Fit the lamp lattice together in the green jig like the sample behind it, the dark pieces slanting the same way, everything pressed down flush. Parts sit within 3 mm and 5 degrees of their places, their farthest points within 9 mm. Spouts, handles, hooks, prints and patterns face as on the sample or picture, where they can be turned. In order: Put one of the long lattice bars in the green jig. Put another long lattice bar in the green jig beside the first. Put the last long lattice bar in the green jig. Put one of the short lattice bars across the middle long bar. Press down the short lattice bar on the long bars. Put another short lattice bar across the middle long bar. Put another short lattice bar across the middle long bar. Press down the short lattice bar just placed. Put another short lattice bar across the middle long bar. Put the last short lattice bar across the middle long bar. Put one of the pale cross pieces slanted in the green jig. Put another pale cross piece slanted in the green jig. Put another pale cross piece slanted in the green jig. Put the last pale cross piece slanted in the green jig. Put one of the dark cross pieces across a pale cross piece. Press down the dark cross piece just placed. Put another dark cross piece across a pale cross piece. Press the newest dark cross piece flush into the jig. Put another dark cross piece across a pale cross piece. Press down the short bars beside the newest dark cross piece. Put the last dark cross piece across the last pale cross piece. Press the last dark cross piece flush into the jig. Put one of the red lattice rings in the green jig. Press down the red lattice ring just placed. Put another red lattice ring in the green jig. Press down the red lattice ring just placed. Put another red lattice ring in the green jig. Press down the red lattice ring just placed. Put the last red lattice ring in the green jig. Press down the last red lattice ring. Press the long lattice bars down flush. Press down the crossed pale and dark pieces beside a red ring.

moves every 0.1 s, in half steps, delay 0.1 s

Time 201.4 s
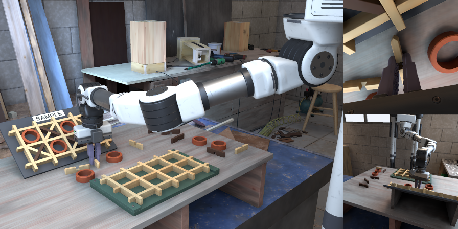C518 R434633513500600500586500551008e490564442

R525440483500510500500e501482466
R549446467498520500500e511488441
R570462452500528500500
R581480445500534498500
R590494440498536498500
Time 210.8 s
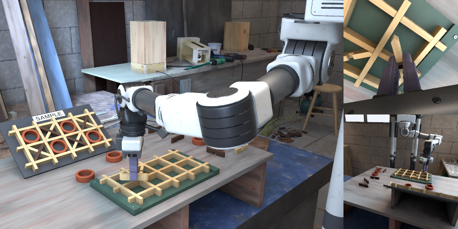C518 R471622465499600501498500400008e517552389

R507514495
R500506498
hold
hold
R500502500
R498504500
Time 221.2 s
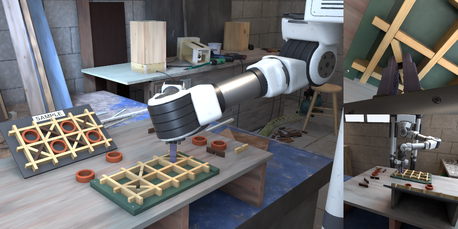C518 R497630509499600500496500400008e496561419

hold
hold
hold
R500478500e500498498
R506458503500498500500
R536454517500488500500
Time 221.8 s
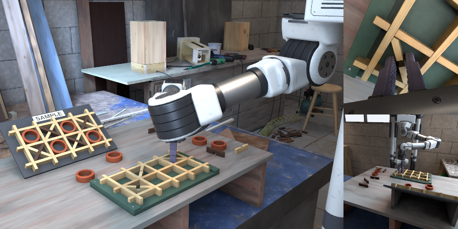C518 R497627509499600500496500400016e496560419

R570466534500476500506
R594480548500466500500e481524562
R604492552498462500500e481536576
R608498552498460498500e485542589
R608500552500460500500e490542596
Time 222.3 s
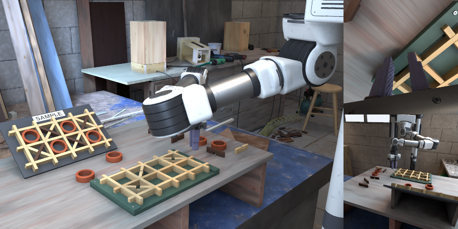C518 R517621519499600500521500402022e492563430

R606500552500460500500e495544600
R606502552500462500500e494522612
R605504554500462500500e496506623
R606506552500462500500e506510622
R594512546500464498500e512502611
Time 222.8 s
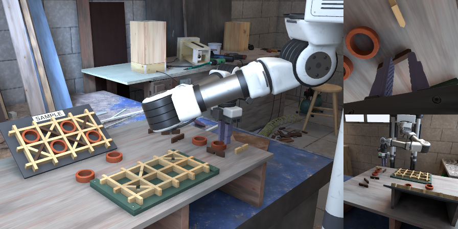C518 R544621533499600500553500415022e490570458

R579520538502470498500e517502591
R549524525502480500500e514506557
R526524514502490500500
R507516505
hold
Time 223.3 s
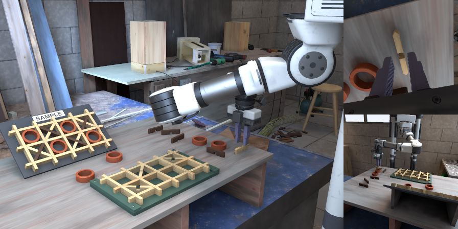C518 R559627540499600500568501426022e494573478

hold
hold
R500516500
R500530500
R500532500
R500522500
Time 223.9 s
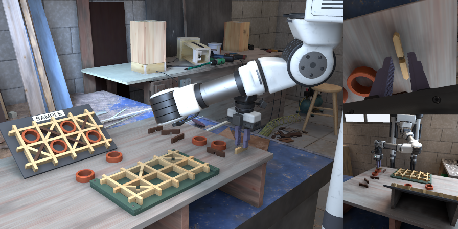C518 R559630540499600500567501426022e494574477

R500512498
hold
hold
R500500502498498498478
hold
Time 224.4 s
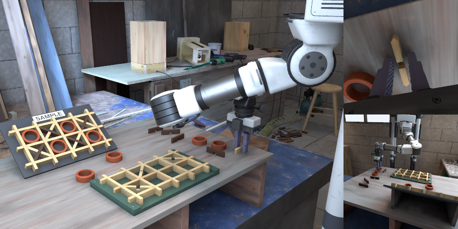C518 R559633540499600501567501426022e494574476

R500500500500500500500
hold
hold
hold
hold
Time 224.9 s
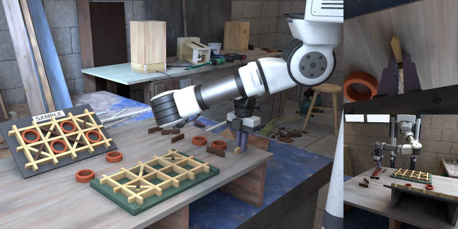C518 R559633540500600500568500426008e494575476

hold
R500478500
R496454497500498500500
R479442481500492500500
R455446461500484500500e481480439
R434464442500476500500e482486402
R423480434498472500500e487490383
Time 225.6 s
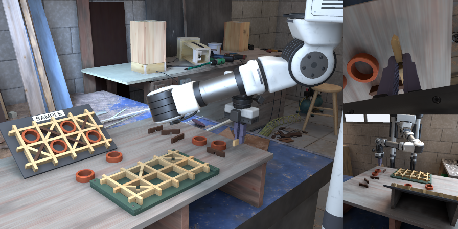C518 R553621535500600501573501432008e491570466

R419494430498470500500
R419498430500470500500
R419500430500470500500
R417500429500470500500
R417500429498470502500e530484379
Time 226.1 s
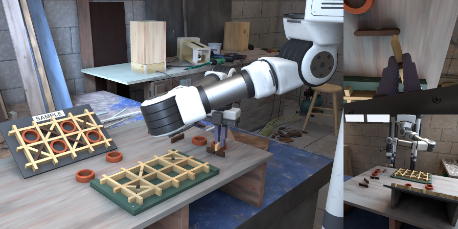C518 R534620519500600501587500451008e491567439

R419500430500472502500e540486393
R419500432500472500500e545488397
R419500432500470500500
R419502432500470500500
R421504432500472502500
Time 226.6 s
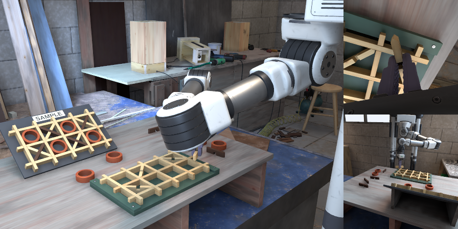C518 R511620499500600501597500478008e504562407

R428508439500474500500
R440512451500478500500e534496461
R462516470500486500500e524508477
R482518483
R495512493498498502500
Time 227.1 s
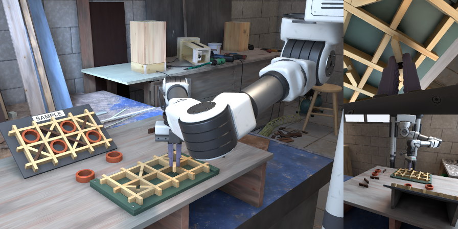C518 R497622487500600501600500495008e511561397

R498504498
hold
hold
R500504500
R500506500
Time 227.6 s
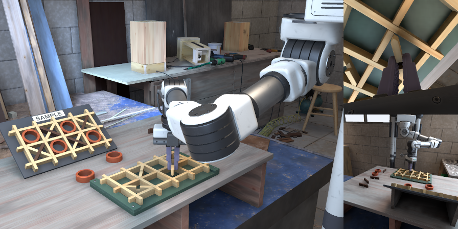C518 R496624486499600500600501496008e512561397

R500508500
R500510500
R500514500
R500518500
R500522500
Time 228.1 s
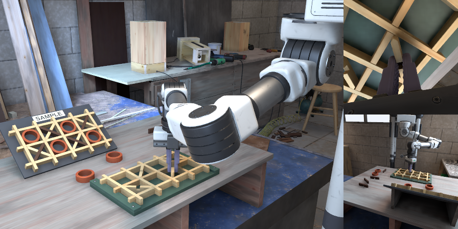C518 R496626486499600500600501496008e512562397

R500526500
R500526500
R500526500
R500524500
hold
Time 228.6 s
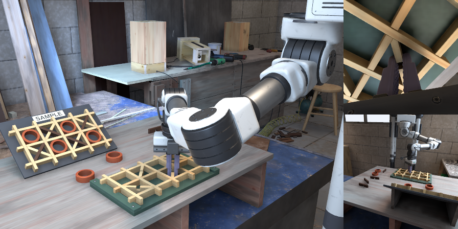C518 R496630486499600500600501496008e512563397

hold
R500512500
R500502500500500498510
R500500500500500498508
hold
hold
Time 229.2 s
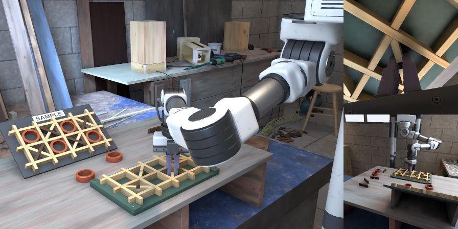C518 R496630486500600500600500496008e512563397

hold
hold
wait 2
R500478502e500498498
R503458507
R522454528500510500500
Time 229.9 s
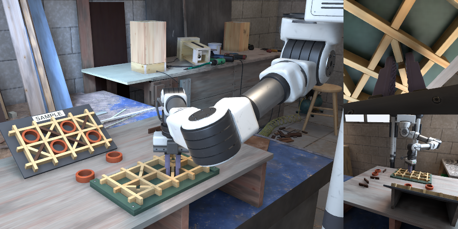C518 R496629486500600500600500496016e512563397

R545466553500524500540
R560480571500532500540
R565492580500534500540e444508581
R569498583500536500540e446516593
R569500583500536500540e449514600
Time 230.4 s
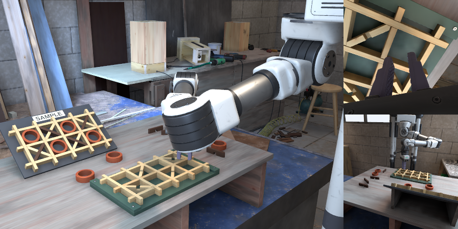C518 R507621500499600500597501477029e502561409

R569500583500536500540e454512606
R568502585500536500534e459514611
R567504583500536500500e469514617
R565508580500536500500e477512614
R558514571500530500500
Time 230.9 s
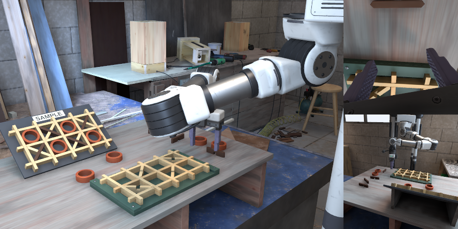C518 R526621523499600500583501445089e490565443

R546522557502524498500
R527526534502514498500
R512524516500508500500
hold
hold
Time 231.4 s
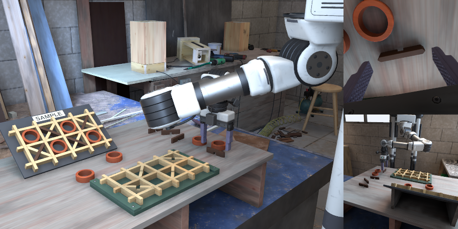C518 R535626533499600500574500433090e489567455

R500500500
hold
R500502500
R500512500
R498520498502498500500
R498522498
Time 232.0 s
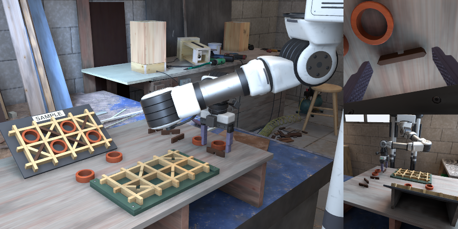C518 R535628533499600500574500432090e490568455

R500516500
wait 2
R500500500
R500500500500500500460
R500500500500500500460
R500500500500500500460
hold
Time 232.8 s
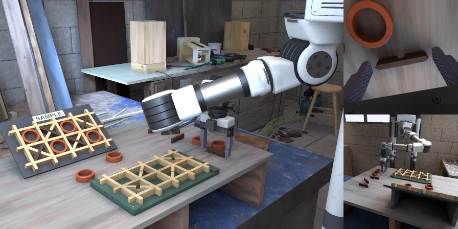C518 R535631533499600501574501433090e490569454

hold
R500500500500500500460
R500500500500500500490
R500500500500500500490
R500500500500500500490
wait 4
R500476500
R497454495e495486495
R481442477500490500500e495482467
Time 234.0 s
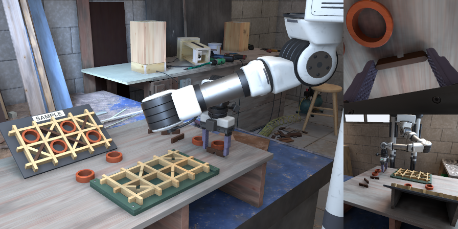C518 R535629533499600501574501433076e490569454

R461448452500480500500e500482433
R443462431500470500500
R437480422498466500500
R433492417498464500500
R431498417498464500500
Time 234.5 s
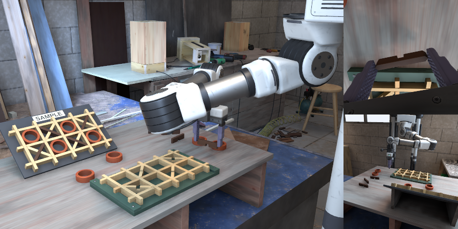C518 R524618521499600501585501448076e491564436

R432500415500464500500e547496388
R431502417500464500500
R433502417500464500500
R433504419498464500500
R442508429500468500500
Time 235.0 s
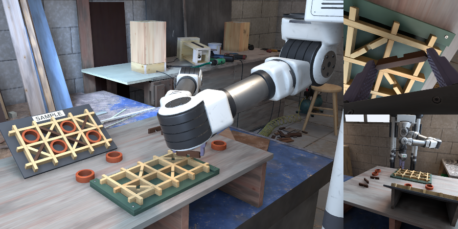C518 R507618499500600501597501477076e502561409

R452512442500474500500e541500451
R469516463500484502500e529508470
R483518481500492500500
R495514493
hold
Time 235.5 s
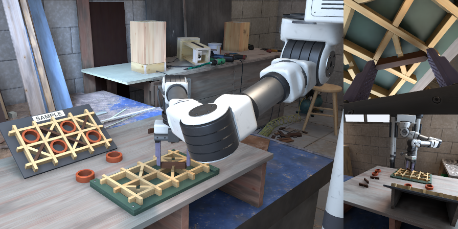C518 R497621487499600500600501496076e512561397

R500500500
hold
hold
R500502500
R500506500
R500508500
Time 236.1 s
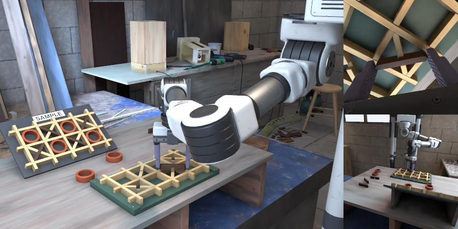C518 R496622486500600501600500496076e512562397

R500510500
R500514500
R500516500
R500516500
R500516500498500498500
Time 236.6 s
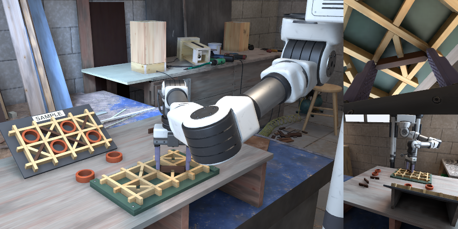C518 R496625486499600501600501496076e512563397

hold
hold
R500500500500500500510
R500500500500500500509
hold
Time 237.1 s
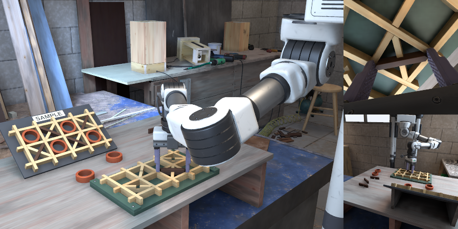C518 R496626486500600500600500496076e512563397

hold
hold
hold
R500498500
R500486500
R500476500500500502480
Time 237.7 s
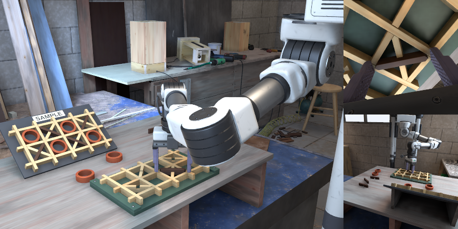C518 R496626486500600500600500496085e512562397

R500480500
hold
R496500501500500500500
R496504501
R496514499
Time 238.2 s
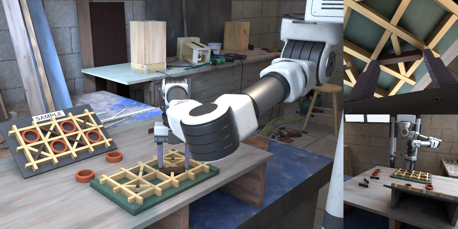C518 R497622486499600500600501496065e512561397

R494526499
R494530499
R492528499
R492534499
R492530501
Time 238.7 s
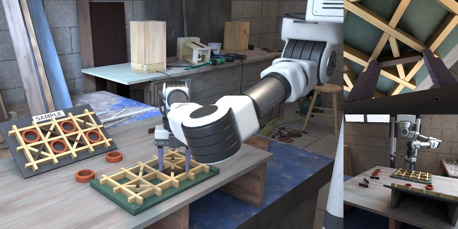C518 R498626486499600500600501496066e512563397

R492530501e506520503
Re506518501
hold
hold
R492528501500500500506
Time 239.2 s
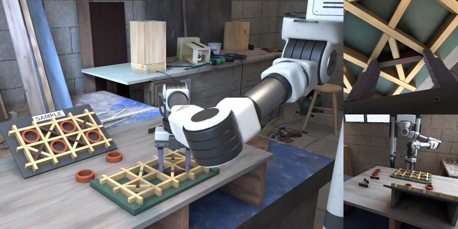C518 R498626486499600500600501496066e513564397

hold
R492526501
hold
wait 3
R488502500
R487478506
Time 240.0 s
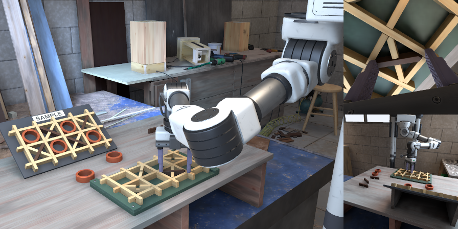C518 R498626486499600500600501496071e512563397

R494466540500498500500
R497462574500494502519
R499476601500492500500e433510595
R498492609500492500500e438516606
R502498611500492500500e444514609
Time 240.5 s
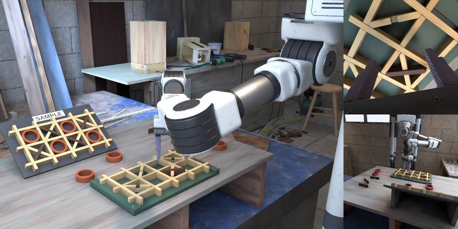C518 R496619502499600500600501500072e500563414

R500500609500492500500e454514610
R500500611502490500500
R500502611502490500500
R500500611502492500500
R500500609500492500500
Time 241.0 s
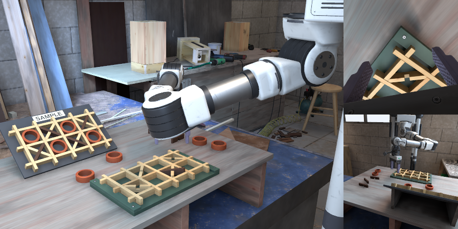C518 R496619527500600500600500508091e491565437

R498500611500492502500
R500500611502492502500
R500500611502492500500
R500500609502492500500
R498504609502492500500e517498606
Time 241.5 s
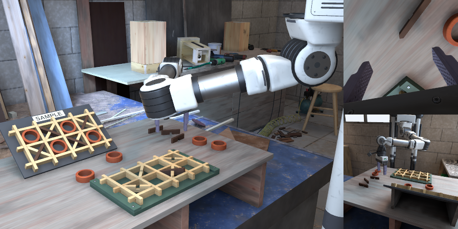C518 R496619558500600499599500515091e489563471

R499510607502492500500
R499522593502492500500
R497530572
R498532542502496502500
R498528516
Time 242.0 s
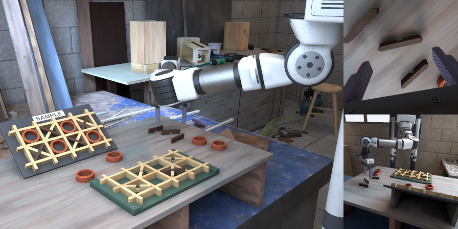C518 R496623579500600499598500521091e494563489

R498518502
hold
hold
hold
R500510500
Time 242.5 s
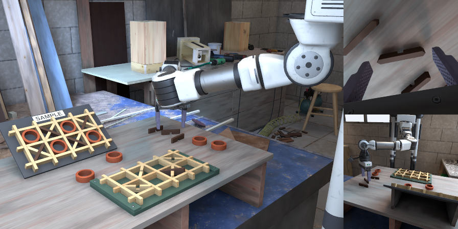C518 R496627581499600500598501522091e495564491

R500520500500502498500
R500522500
R498516500
hold
R500504500
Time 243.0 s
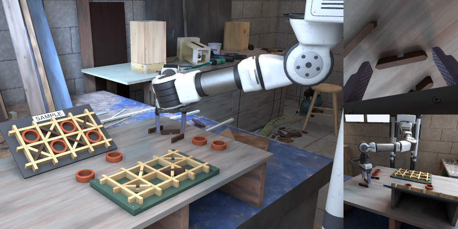C518 R496631581500600500598500521091e496566491

hold
R500502500500500500460
R500500500500500500460
R500500500500500500460
R500500500500500500460
R500500500500500500490
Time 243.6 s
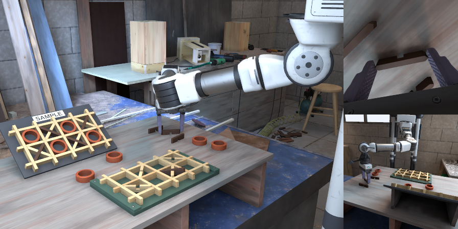C518 R496631581500600500598500521076e496566491

R500500500500500500490
R500500500500500500490
R500500500500500500490
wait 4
R500476500
R499454494
R492440469500502500500
R485446439500504500500
R479462412498506500500
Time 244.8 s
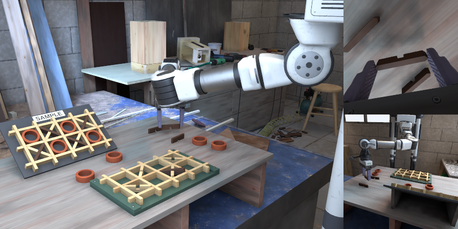C518 R495623577500600500598500520076e492562485

R475480397498508500500e476504401
R474494391498510500500e483512394
R474500391498510500500
R474502391498508500500
R474502391500508500500
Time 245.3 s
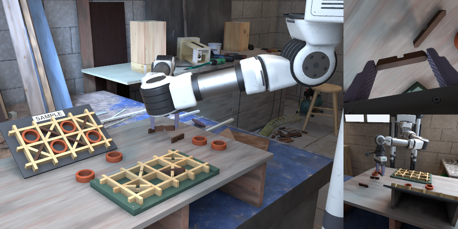C518 R489618552499600500599501513076e488563458

R474500391500508500500
R474500391498508500500
R474500391498508500500e521504398
R474500391498510498500e527502397
R474500391500510498500
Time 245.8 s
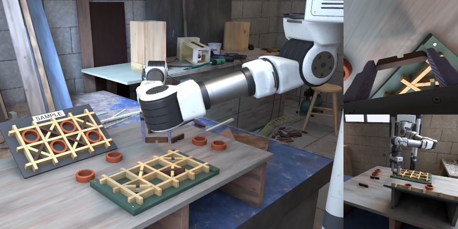C518 R482618524499600500600501506076e492564431

R474500391500508500500
R475502393500508500500
R475504395498508500500
R477508406498508500500
R479512420500506500500e541502441
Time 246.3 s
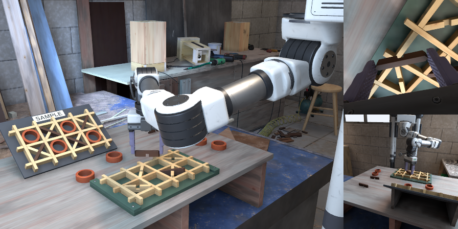C518 R476619499500600500600500499076e500561412

R485516447
R492518473
R499514492
R500506498
hold
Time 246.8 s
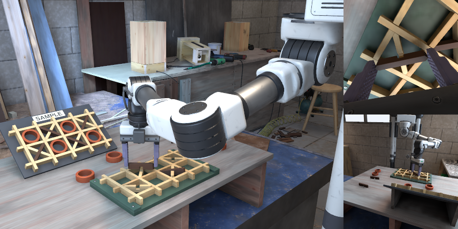C518 R473622487500600500600500496076e507562403

hold
R500502502
R500506502500502500500
R500508500
R500510500
R500514500
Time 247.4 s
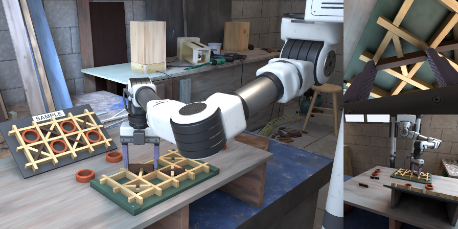C518 R473623487500600500600500495076e507562403

R500516500
hold
hold
R500508500
R500500500
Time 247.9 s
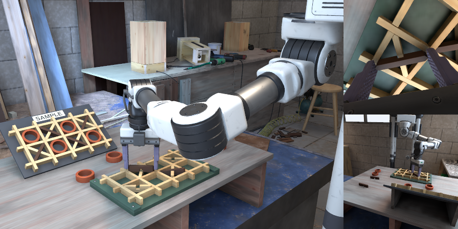C518 R473624487499600501600501495076e507563403

R500494500
R500488500
R500488500
hold
hold
